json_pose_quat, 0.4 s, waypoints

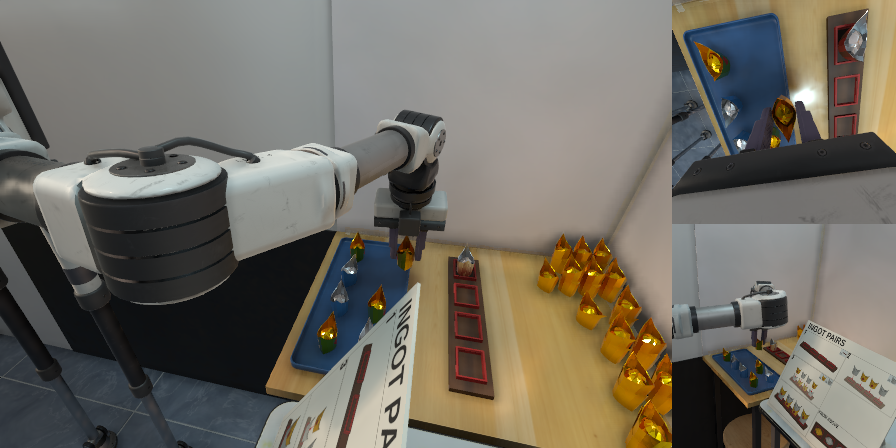R 749 251 842, 0 16 -99, 100 5 1, 32. Base. Camera 754 -297 1233, -20 83 -53, 98 22 -2
{"arm": {"position": [0.749, 0.251, 0.842], "rotation": [0.056, -0.688, -0.721, -0.058], "gripper": 0.032}, "base": [0.000, 0.000, 0.000]}

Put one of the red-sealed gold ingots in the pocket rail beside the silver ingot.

{"arm": {"position": [0.863, 0.246, 0.843], "rotation": [0.056, -0.712, -0.697, -0.061], "gripper": 0.031}}
